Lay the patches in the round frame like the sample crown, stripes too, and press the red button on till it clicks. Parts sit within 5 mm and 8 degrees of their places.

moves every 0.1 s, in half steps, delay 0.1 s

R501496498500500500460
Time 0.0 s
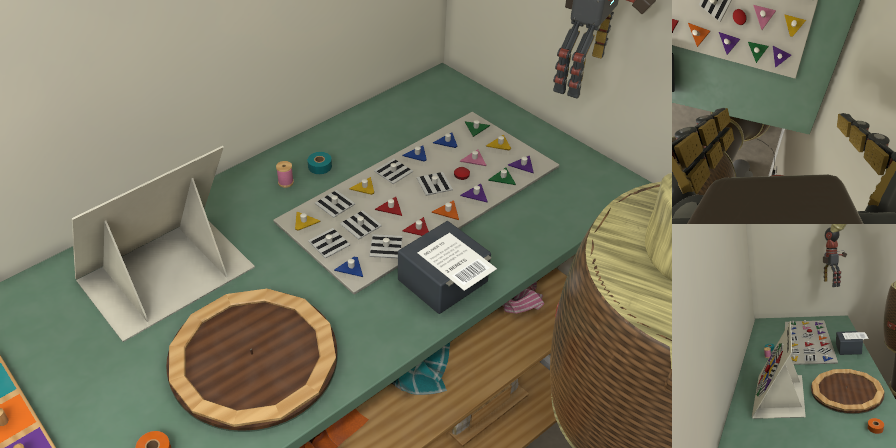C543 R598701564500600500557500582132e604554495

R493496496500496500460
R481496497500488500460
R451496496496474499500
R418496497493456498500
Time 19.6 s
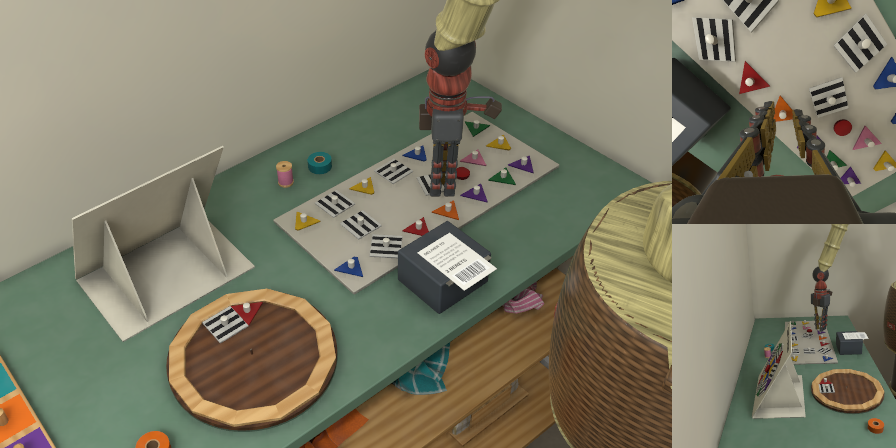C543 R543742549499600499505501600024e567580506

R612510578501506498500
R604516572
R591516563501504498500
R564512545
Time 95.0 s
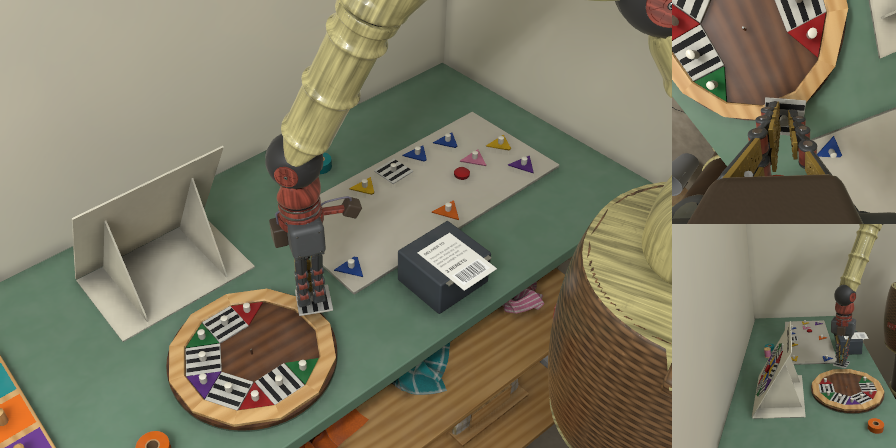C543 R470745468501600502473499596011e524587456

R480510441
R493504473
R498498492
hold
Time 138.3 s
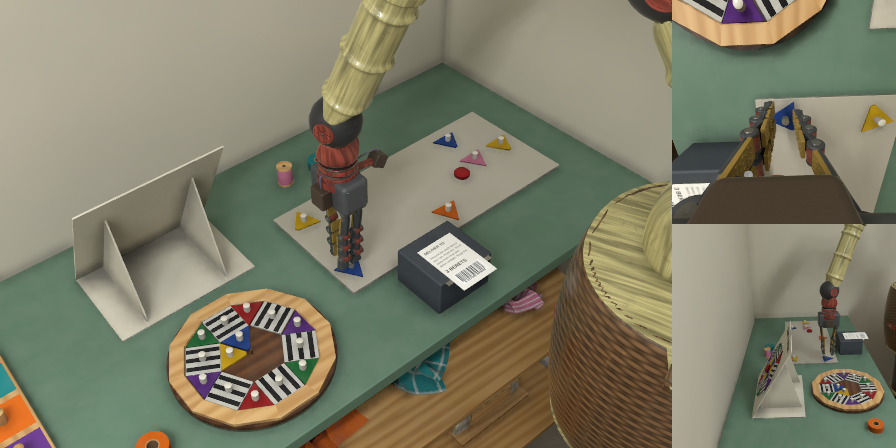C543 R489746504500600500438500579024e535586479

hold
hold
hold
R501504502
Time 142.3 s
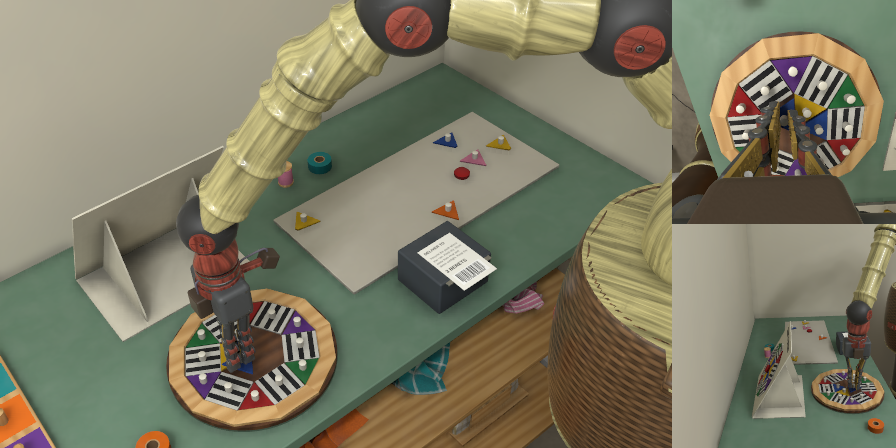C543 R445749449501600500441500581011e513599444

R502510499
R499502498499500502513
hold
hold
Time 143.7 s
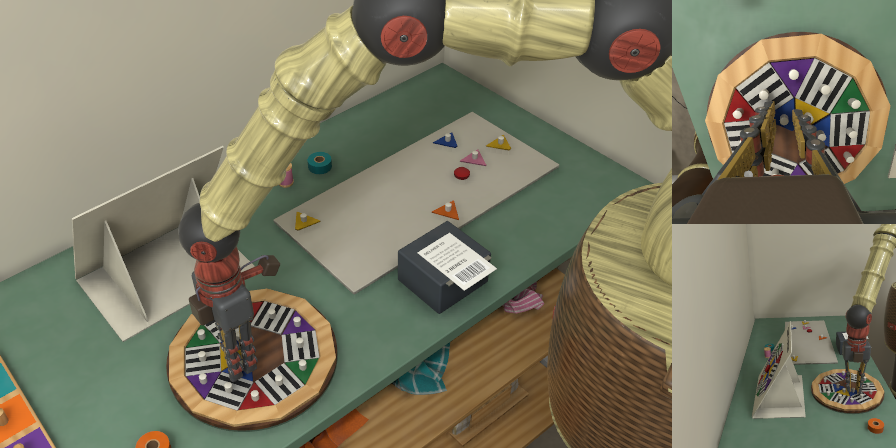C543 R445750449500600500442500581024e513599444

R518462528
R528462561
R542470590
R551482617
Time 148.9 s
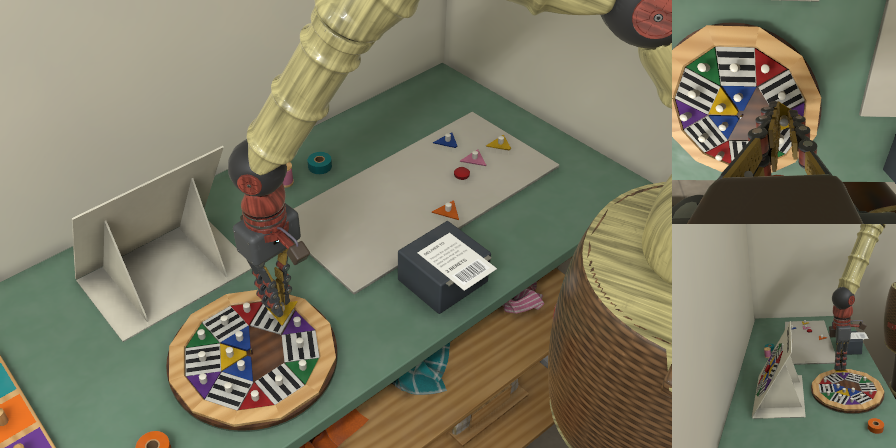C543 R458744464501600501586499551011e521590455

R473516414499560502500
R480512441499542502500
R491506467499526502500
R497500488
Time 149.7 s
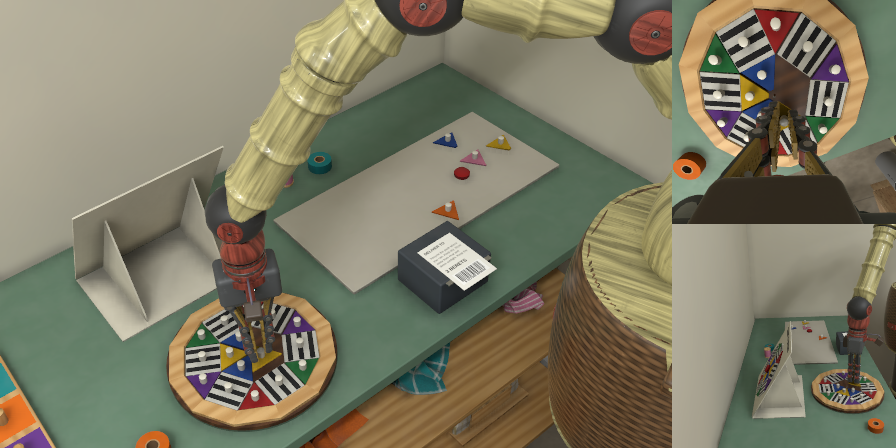C543 R454747453500600500597500525011e517594447

R504516499
R504520499
R502516499
R504510499
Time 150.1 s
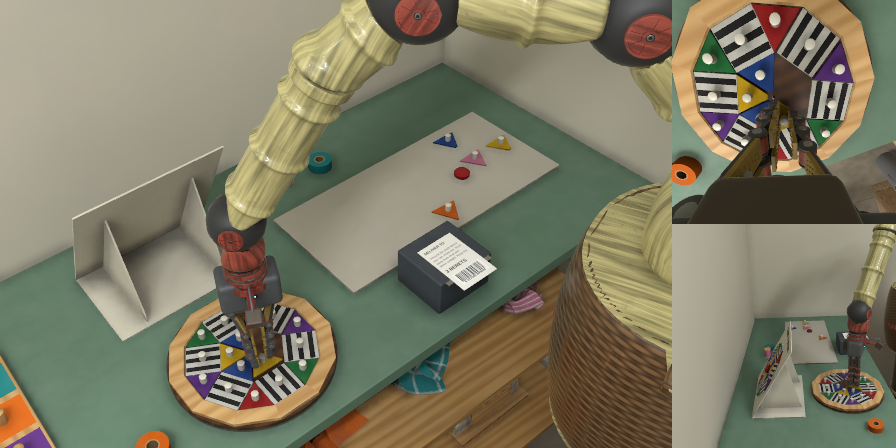C543 R454751453500600500597499525011e516597447

R505504497501500502513
hold
hold
hold
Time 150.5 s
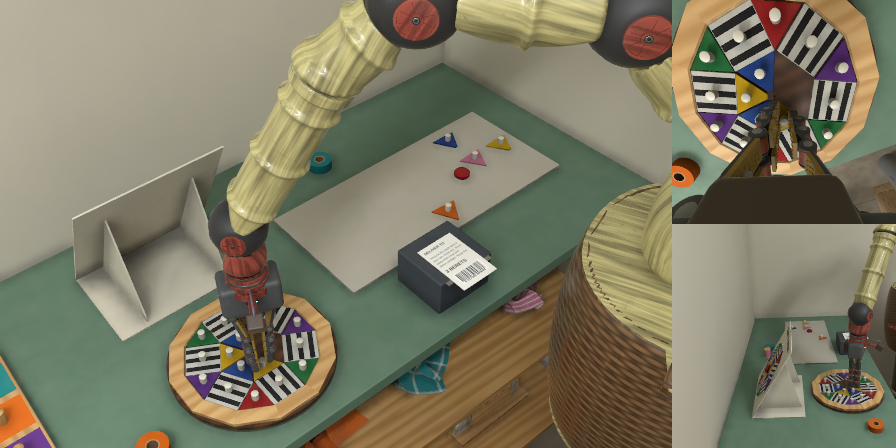C543 R454752452500600500597500525012e516597446

hold
hold
hold
hold
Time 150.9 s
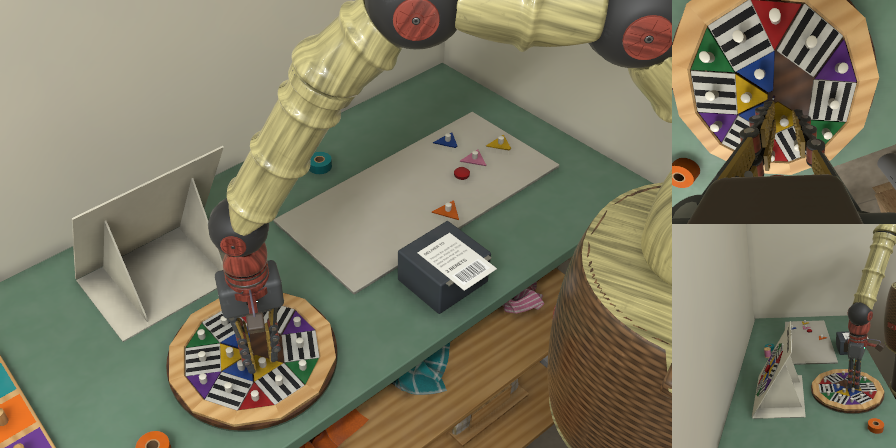C543 R454752452500600500597500525024e516597446

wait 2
R502486501
R505474503
R509462510500498500500
R517456525500496500500
R532460552500492500500
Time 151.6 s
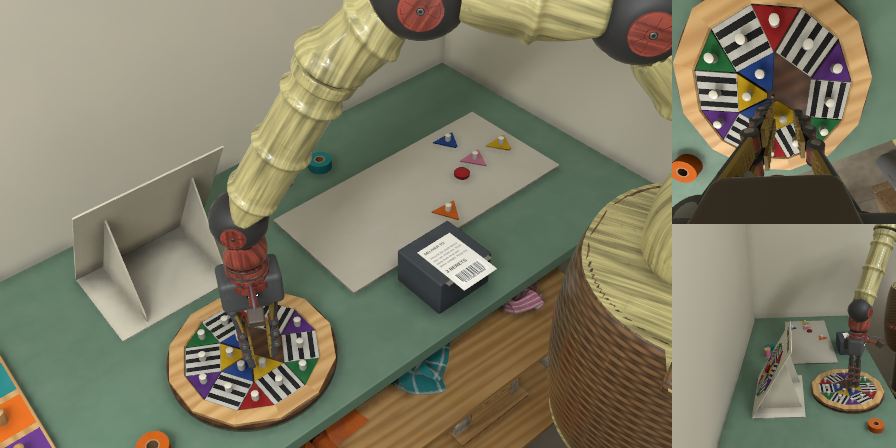C543 R455747454500600501596500526024e519592448

R549468578500488500500
R564482601499484498500
R569490612499482498500
R569496614500482500500
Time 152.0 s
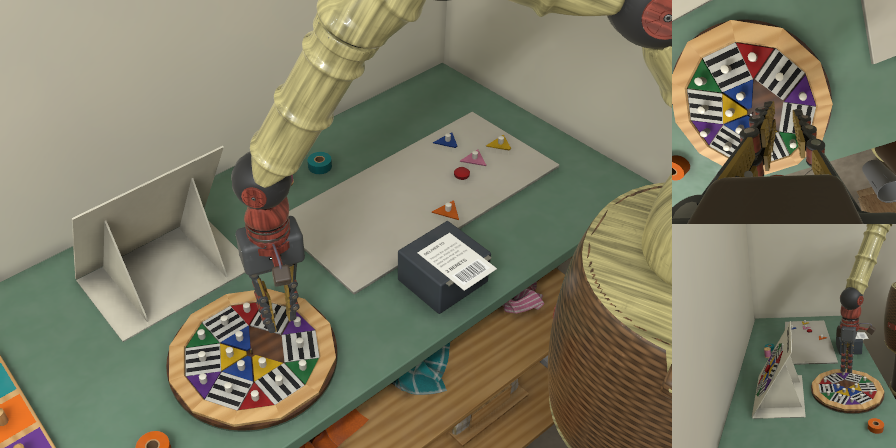C543 R465742471500600500594500535024e525586459

R569498614502482499500
R571498614502482499500
R572496616502482499500
R572496616502480499500
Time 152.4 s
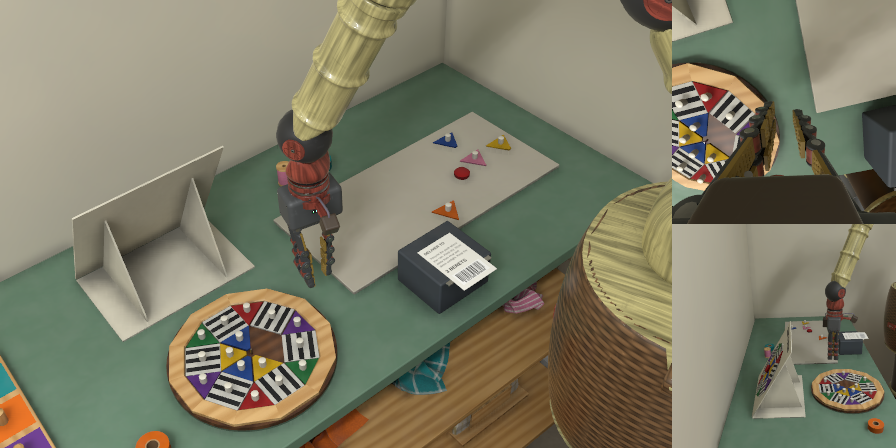C543 R480742495499600499588501547024e533584474

R574498615501480498500
R572498616501482498500
R572496616502482499500
R572498616502482499500
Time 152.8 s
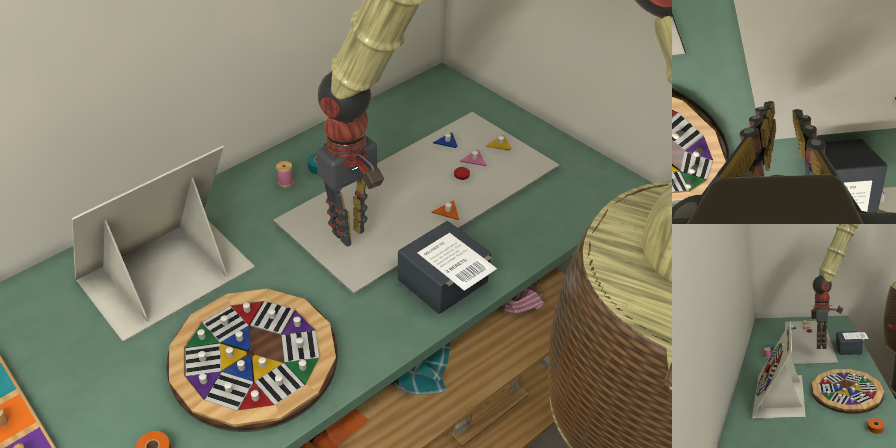C543 R494742519500600499581501559024e542584489

R572498616502482499500
R570498616502482499500
R570496616502482499500
R570496616502482499500
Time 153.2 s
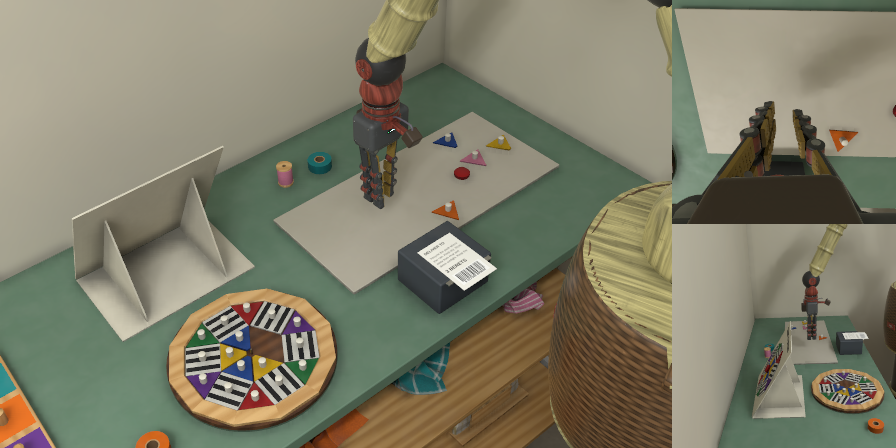C543 R511742547499600499571501570024e552586503

R569498614502482499500
R569498614504482499500
R569498614504482499500
R569504614502482499500
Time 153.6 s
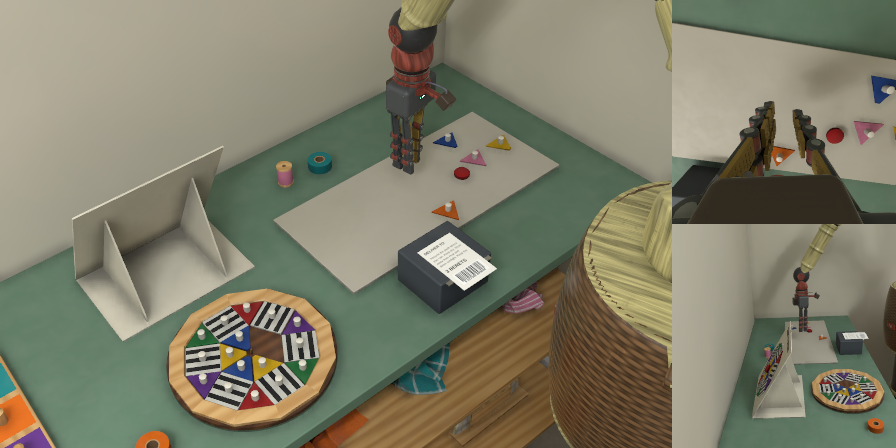C543 R524742568499600499563501578024e562591515

R569510612501482498500
R562514604501484498500
R555516591504486499500
R539512562504490499500
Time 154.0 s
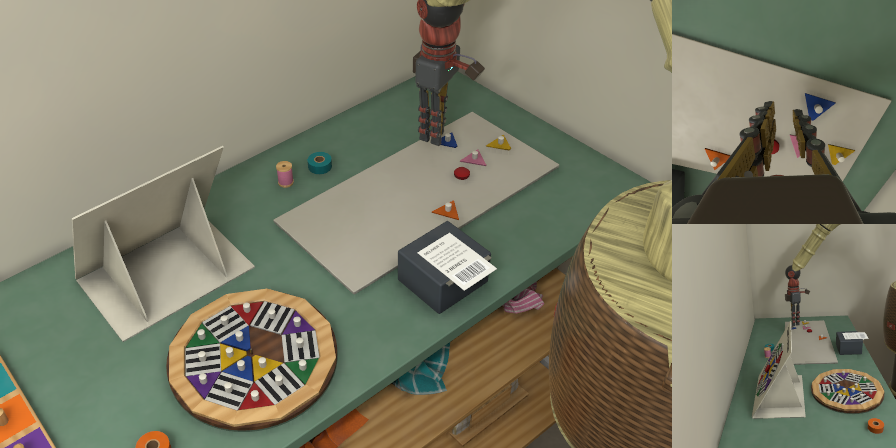C543 R537745591500600499553501585024e570601526

R521506534504494499500
R507498513502496499500
hold
R499496498
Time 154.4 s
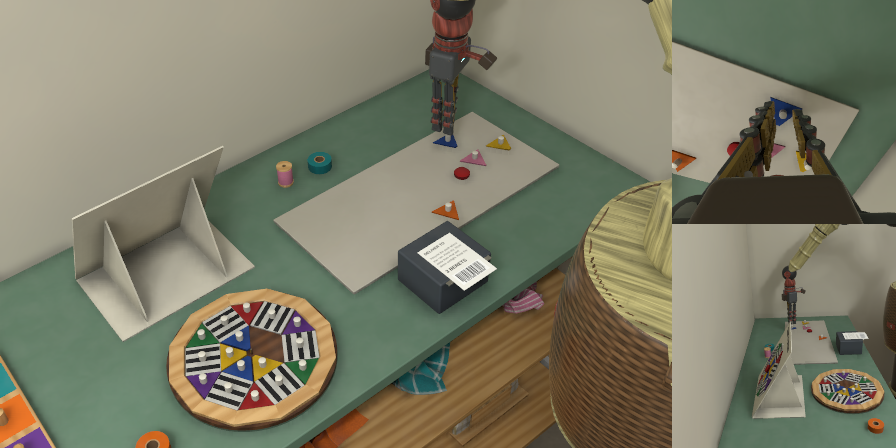C543 R542747598500600499549501587024e572603529

hold
hold
hold
R499496496
R497496495
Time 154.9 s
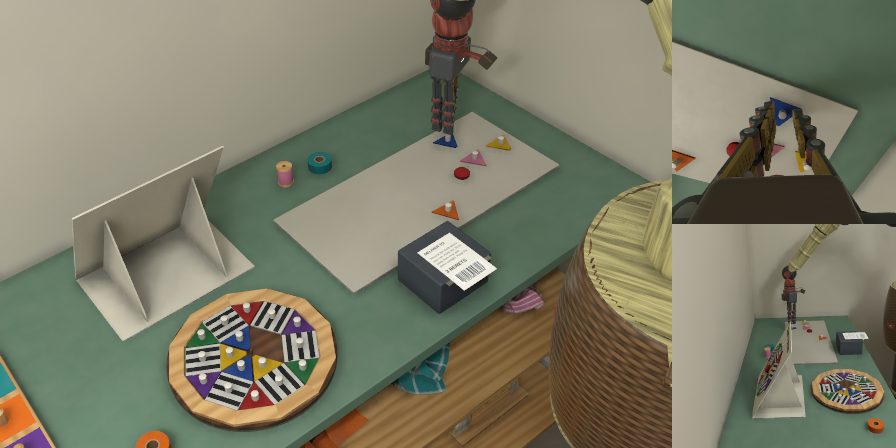C543 R542747598500600500549500587024e571604529

hold
Re494502508
hold
hold
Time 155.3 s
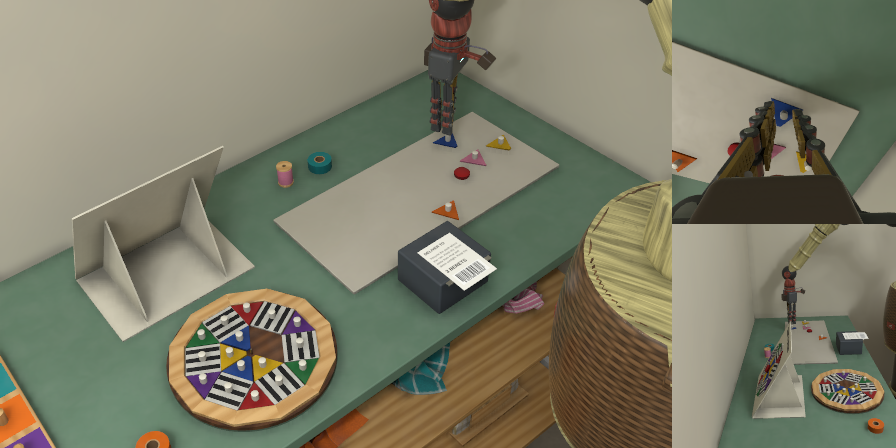C543 R541747598500600500549500587024e571603529

R501504496
R503514495
R503524495
R501524498502500499483
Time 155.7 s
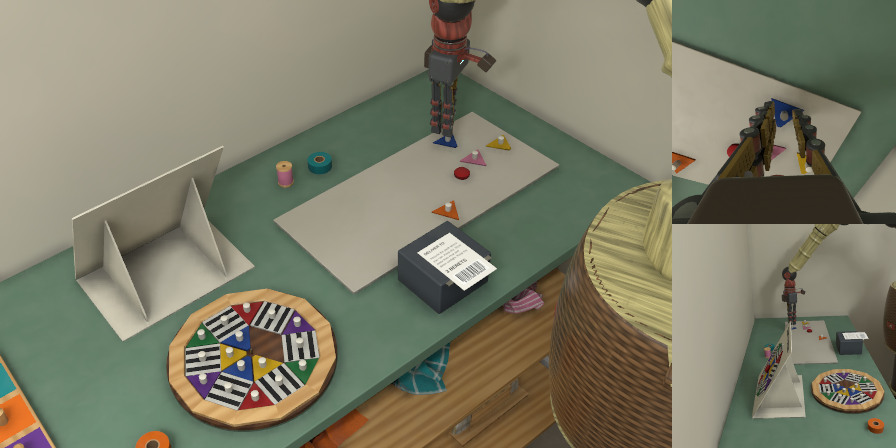C543 R542749597500600499549500587024e571605530

R501518498
R501508496
hold
hold
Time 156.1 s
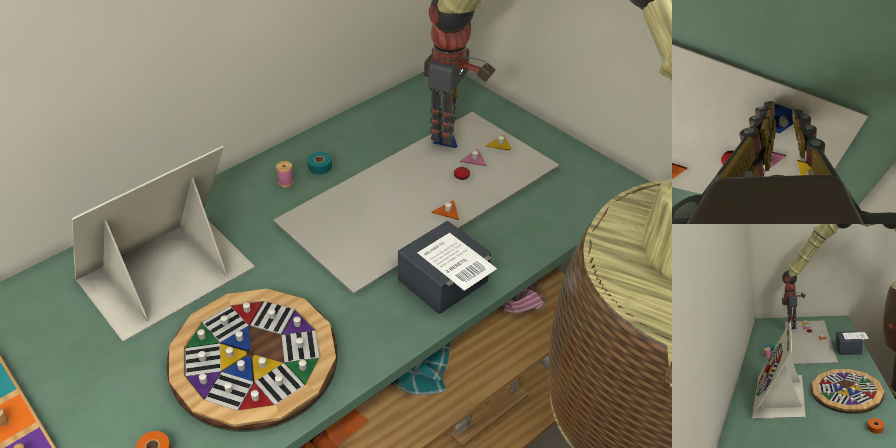C543 R542753597500600500549500587019e570607530

hold
hold
hold
hold
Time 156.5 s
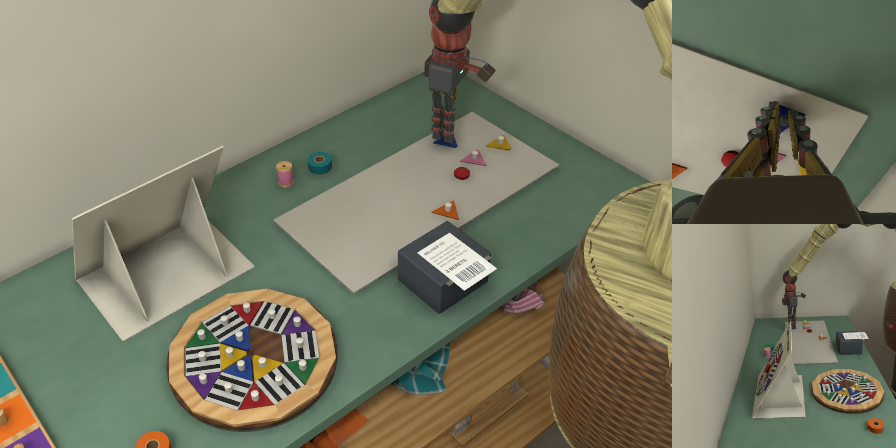C543 R542753597500600500549500587011e570607530

R499484498500500500504
R499470496
R495458487500504500500
R486454471500512500500
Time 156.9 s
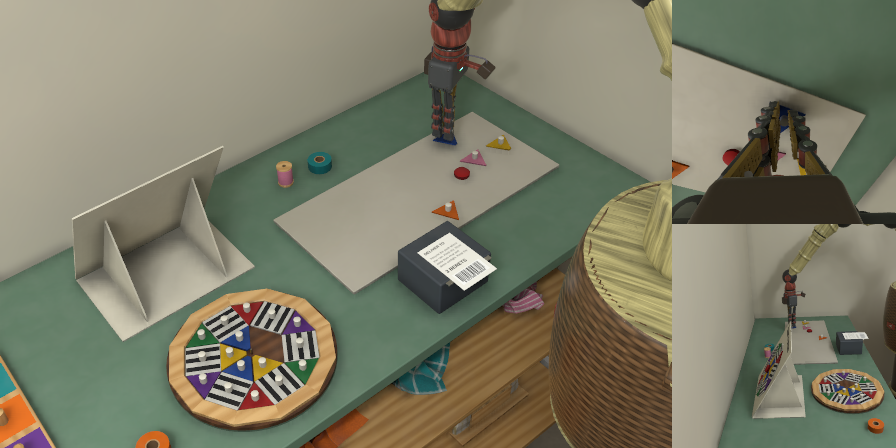C543 R541750597500600500549500587011e571604529

R469456444500524500500
R451464418498534501500
R437478395498544501500
R432490383498550501500
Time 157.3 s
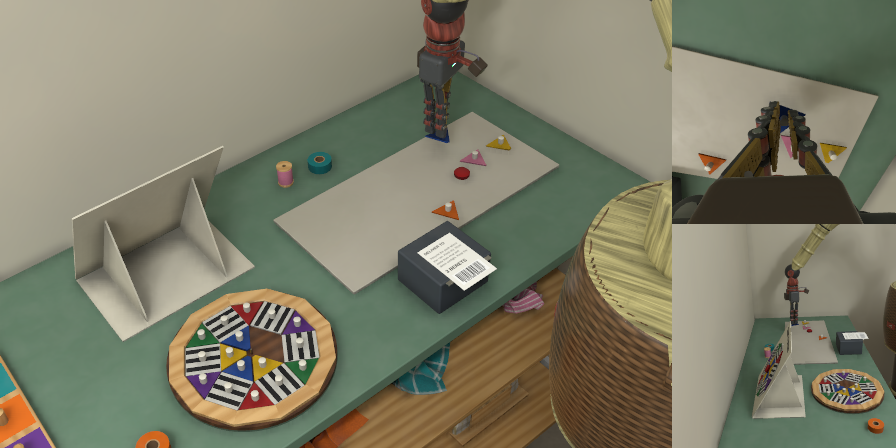C543 R534742584500600501565500576011e565593520

R431496380500552500500
R431498380498552501500
R429496380498550501500
R429498378498550501500
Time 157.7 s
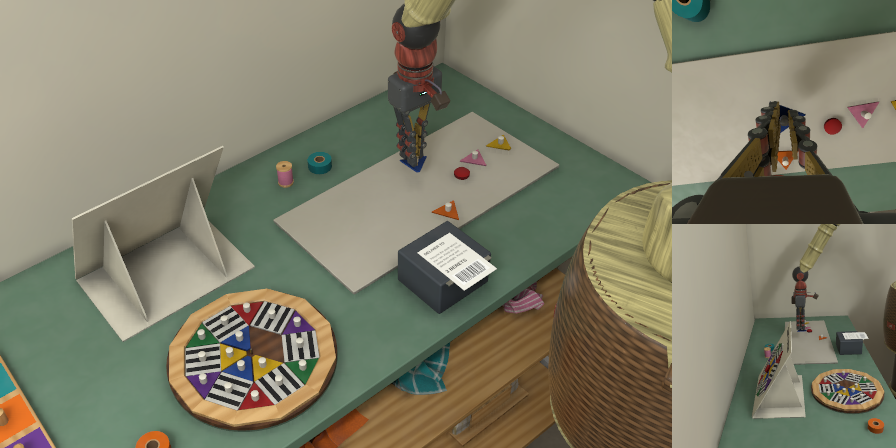C543 R517742557501600501590499543011e555588507

R429496378499552502500
R431498378499552502500
R429496380499552502500
R429498380498552501500
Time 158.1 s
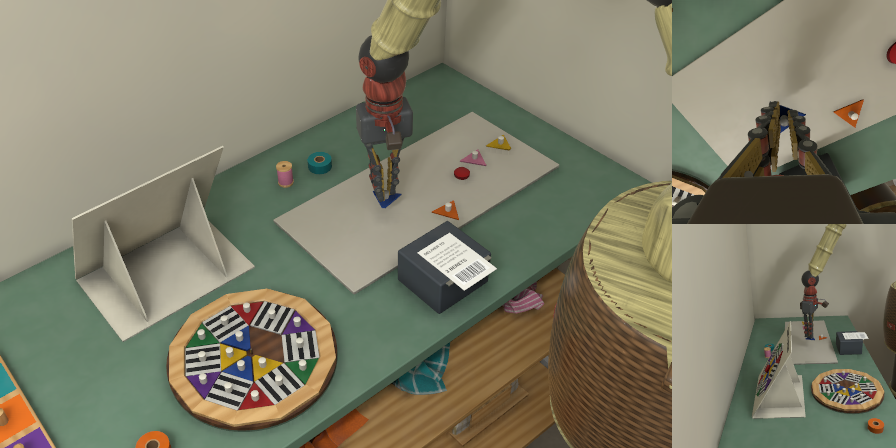C543 R504742534500600501599500511011e545584494

R430496382498552501500
R430498382498552501500
R430498382499552502500
R429498380499552502500
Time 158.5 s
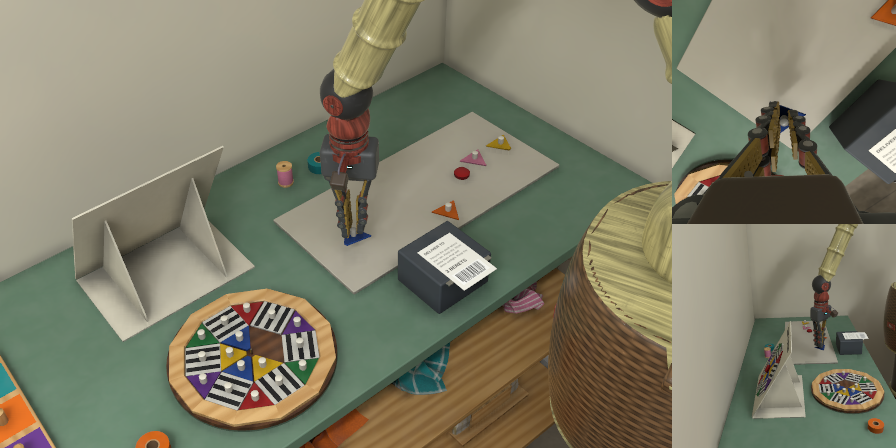C543 R487742506501600501595500469011e535584479

R429496380499552502500
R430498382497552503500
R430504384497552503500
R431510386499550502500
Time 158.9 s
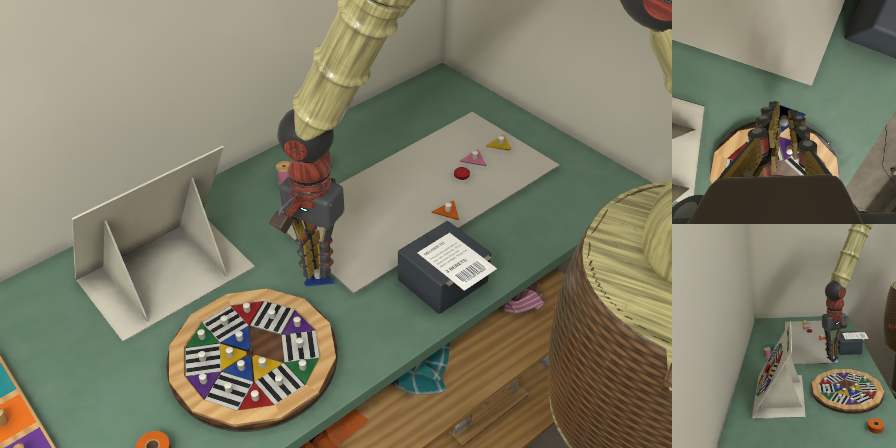C543 R473742484500600501580500440011e527586464

R435516393498546501500
R444518405498542501500
R462512434497530503500
R478506462499518502500
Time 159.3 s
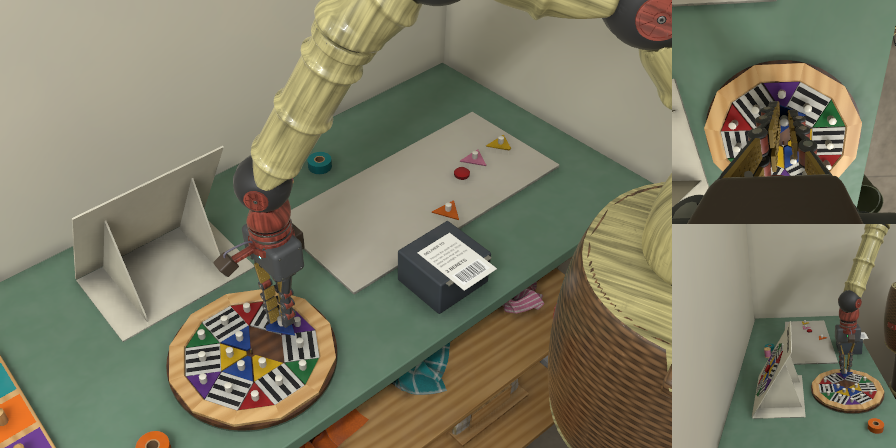C543 R460746463501600501557500418011e520591452

R492500486
R499498498
hold
hold
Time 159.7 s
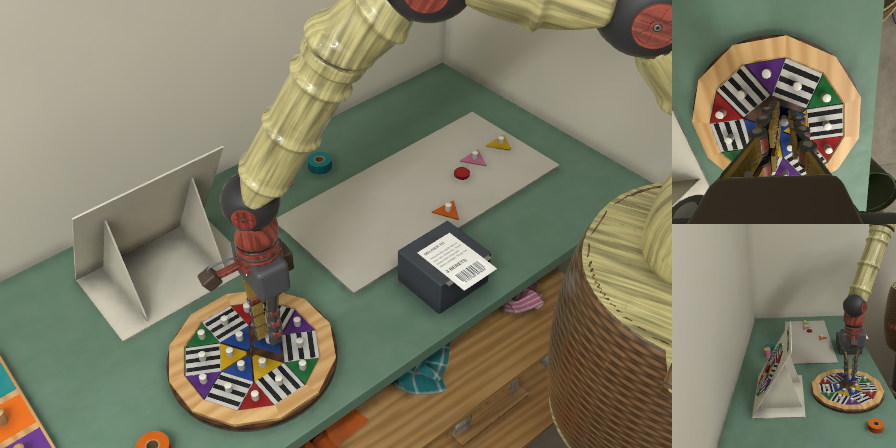C543 R458747460500600500553500415011e519592451

hold
hold
R504496501
R505496503
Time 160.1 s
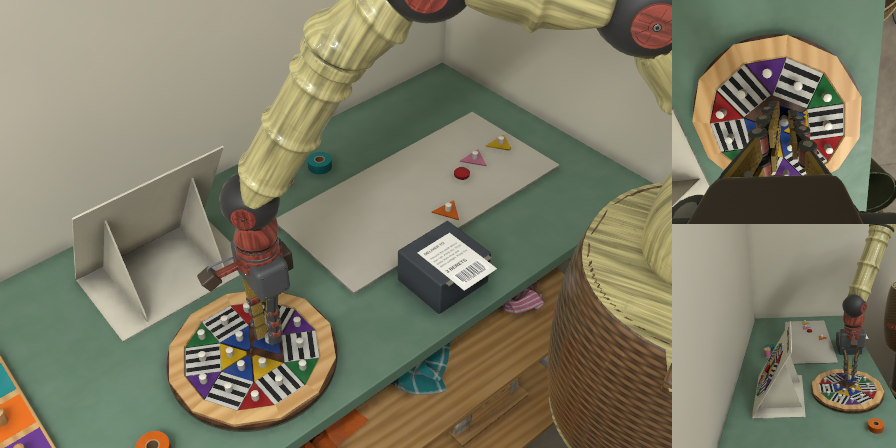C543 R458747460500600500553500415011e519592451

R505496503
hold
hold
hold
R504506501
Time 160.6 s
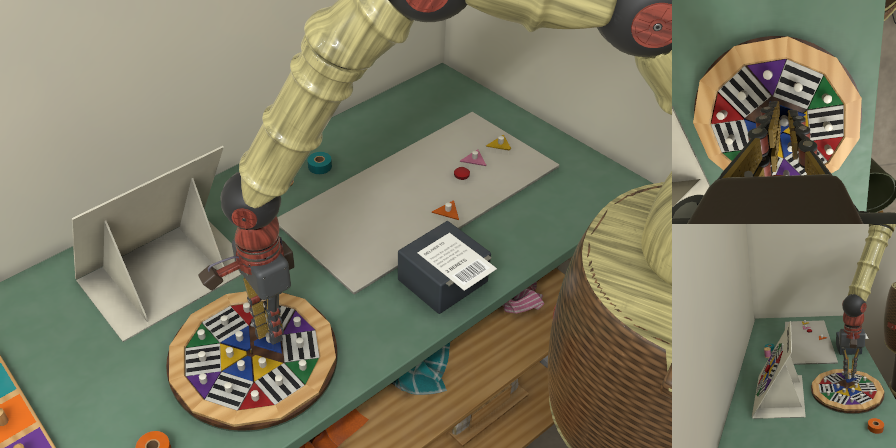C543 R459747460500600500553500415011e519592451

R504516501
R504522499
R502518499
R504508499
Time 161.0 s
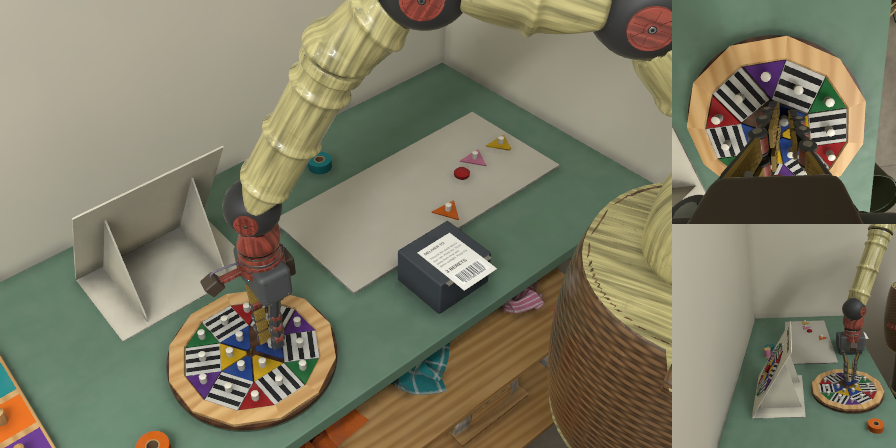C543 R459752460501600500553500415011e518595451

R508502500501500502513
hold
hold
hold
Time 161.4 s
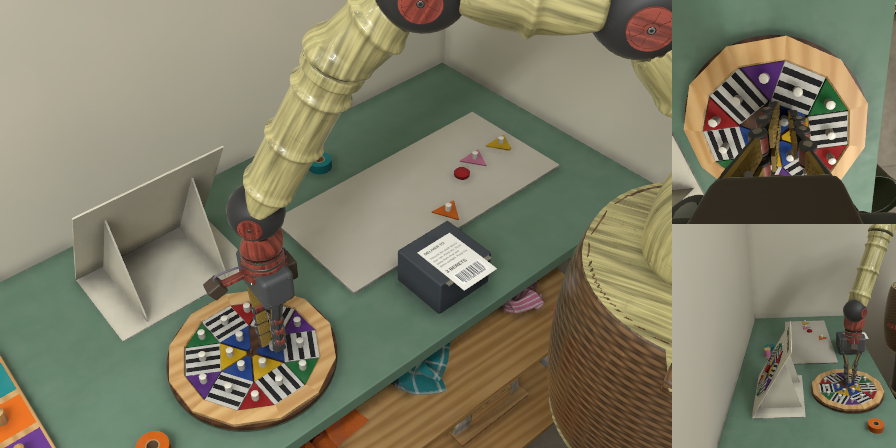C543 R459752460500600501553501415011e518595451

hold
R502496499
hold
hold
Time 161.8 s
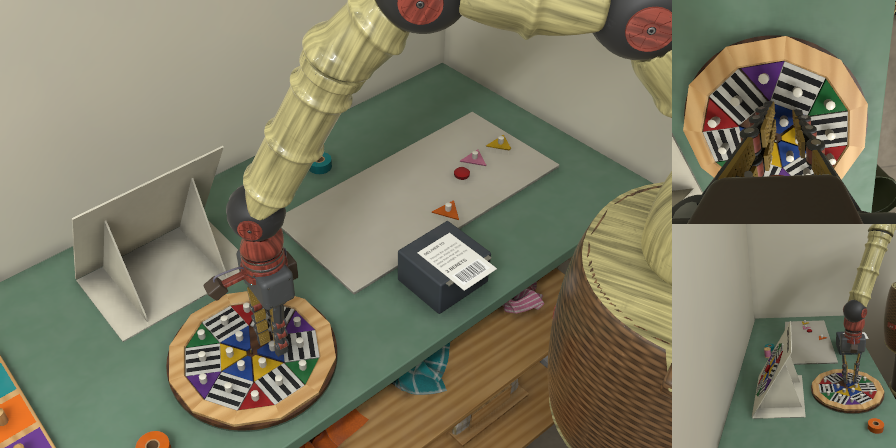C543 R459752460500600501553501415024e518595451

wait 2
R502486501
R505474503
R509460510498498501500
R517456525498494501500
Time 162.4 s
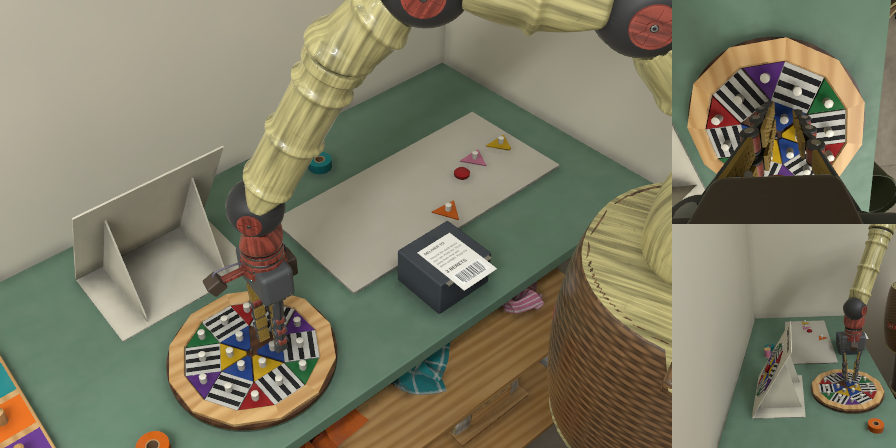C543 R460748460500600500553500415024e520592451

R533460553500486500500
R549468582500478500500
R564482603499474498500
R573492613499470498500
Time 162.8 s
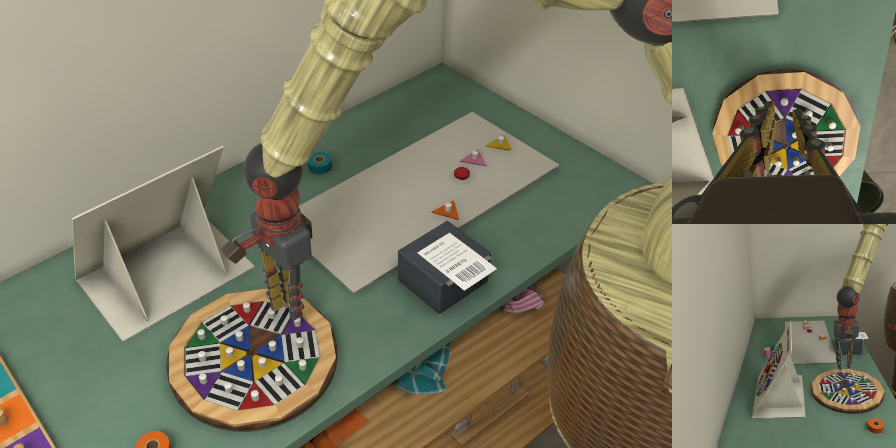C543 R469742476499600500564500424024e526585461

R578498616502468499500
R580496615502468499500
R579496614502468499500
R583498611501468498500
